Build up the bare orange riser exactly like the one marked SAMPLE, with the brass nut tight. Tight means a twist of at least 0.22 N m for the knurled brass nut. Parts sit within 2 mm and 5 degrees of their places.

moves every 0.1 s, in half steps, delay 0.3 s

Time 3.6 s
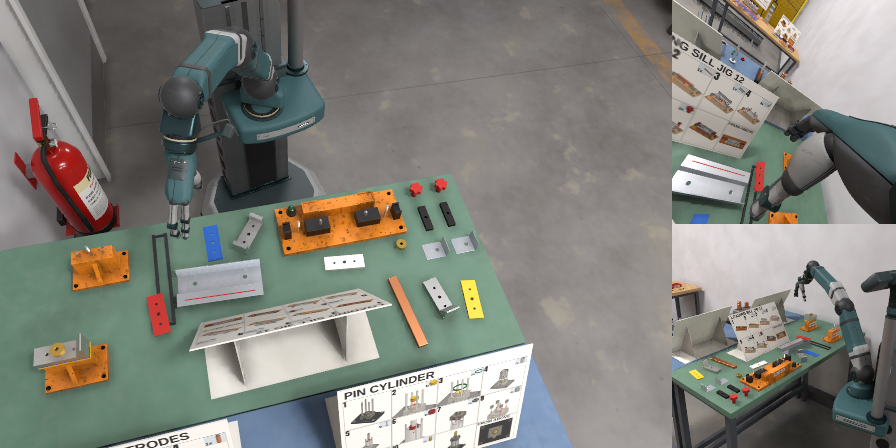C559 R441724386499600500485500401096t515488623i521606624m504606625e455710494

hold
R500496500
R500484500e500484500
R500470500e501468502
R500456500e500458500
R500446500e499462491
R500446500e499462491
R500456500e499458498
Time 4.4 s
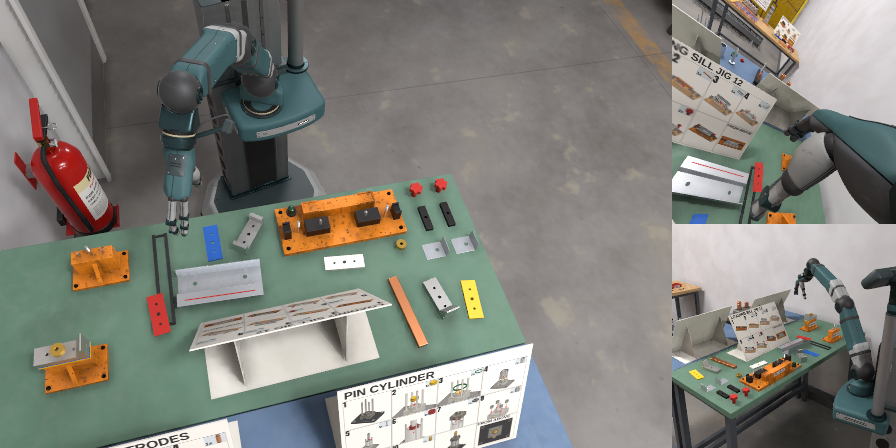C559 R441719386499600500485500401096t515488623i521606624m504606625e455707494

R500458500e500456500
R500456500e501454502
R500456500e500456500
R500458500e500456500
R500458500e500456500
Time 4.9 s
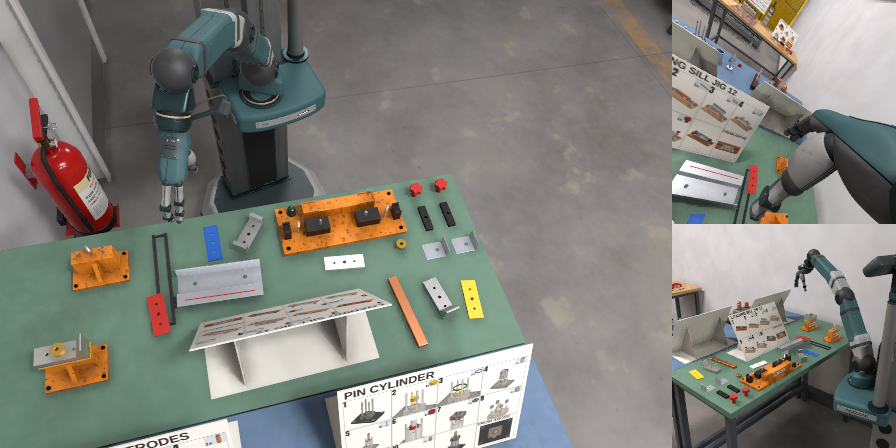C559 R441707386499600500485500401096t515488623i521606624m504606625e455697493

R500458500e500456500
R500462500e501454504
R500476500e501458509
Re500476507
hold
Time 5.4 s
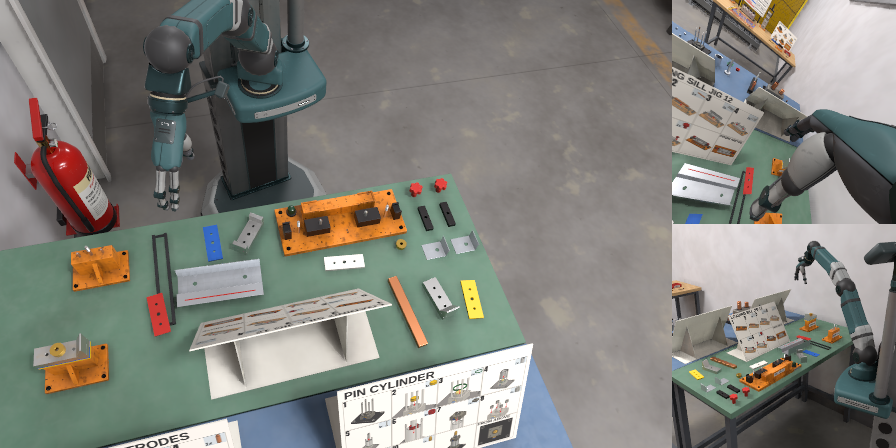C559 R441696386499600500485500401096t515488623i521606624m504606625e455686493

hold
hold
hold
B501500502
B504500508
B508500519
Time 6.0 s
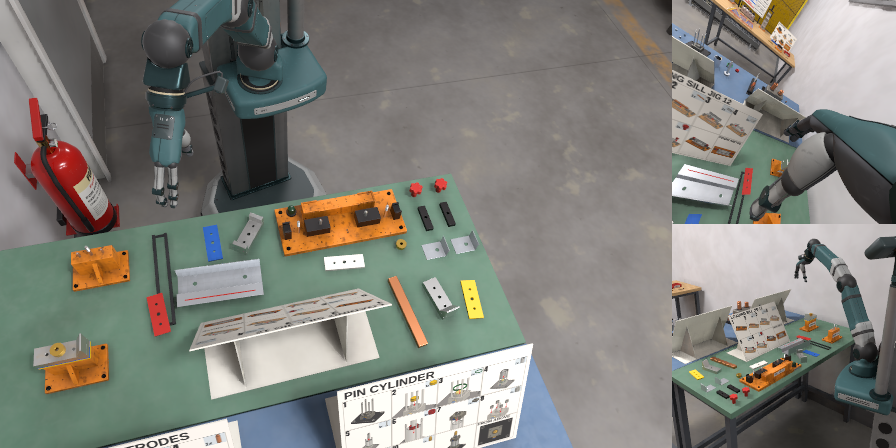C559 R441694386499600500485500401096t515488623i521606624m504606625e455680494

B514500531
R503500498 B519501543
B523501553
B527502561
R501498502 B531502568
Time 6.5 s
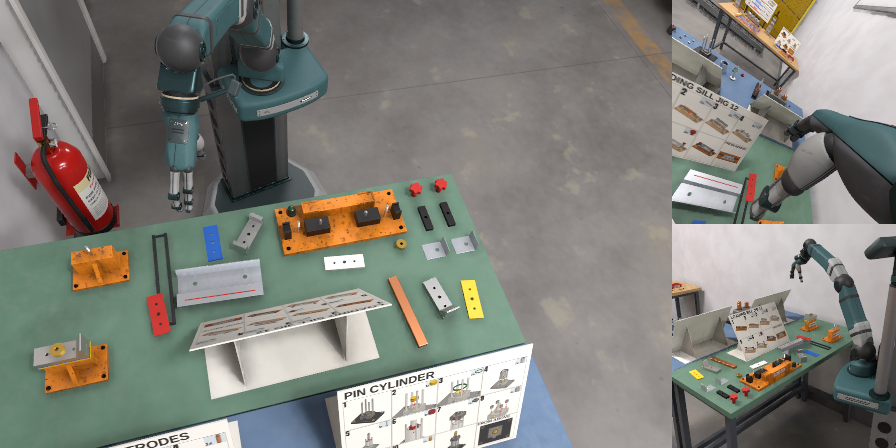C559 R451694383499600500489500401096t515488623i521606624m504606625e460680491

R503500500 B534502574
B535503578
B537503583
R501498502 B537503583
B537503581
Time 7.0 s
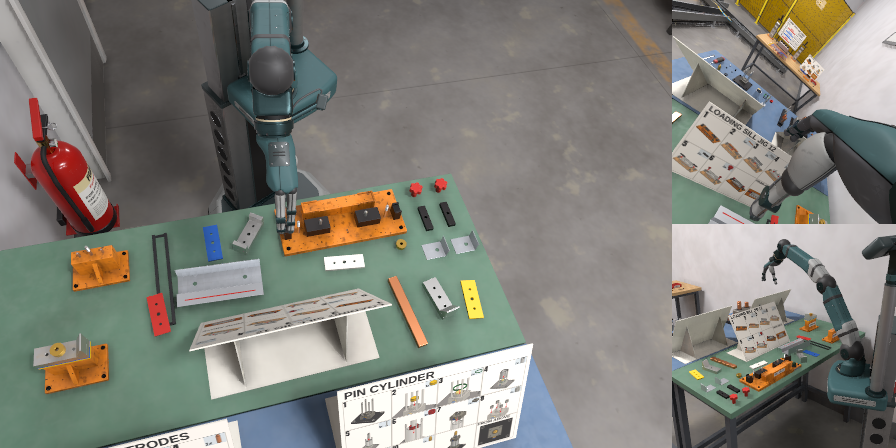C559 R497694373499600500512500401096t515488623i521606624m504606625e481680481

B536503579
B534503575
B531502570
B528502562
B525502554
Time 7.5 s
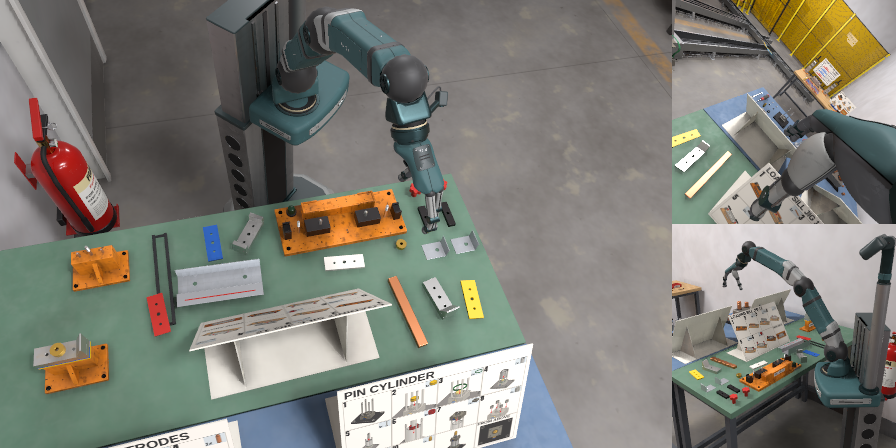C559 R564694379499600500543500410096t515488623i521606624m504606625e518680476

B520501544
R500500500 B515501533
B510501522
R497498500 B505501512
R497500500
